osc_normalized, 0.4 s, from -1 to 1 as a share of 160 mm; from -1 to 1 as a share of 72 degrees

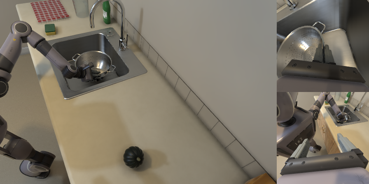R 324 -43 1178, -41 77 -48, 81 55 20, 94. L 368 631 860, 42 68 -60, 48 -73 -49, 10. Camera 752 -92 1691, -10 63 -77, 96 27 9

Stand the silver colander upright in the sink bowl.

[0.000, 0.000, 0.000, 0.000, 0.000, 0.000, -1.00, 0.004, 0.003, 0.019, -0.003, -0.006, 0.000, 0.15]
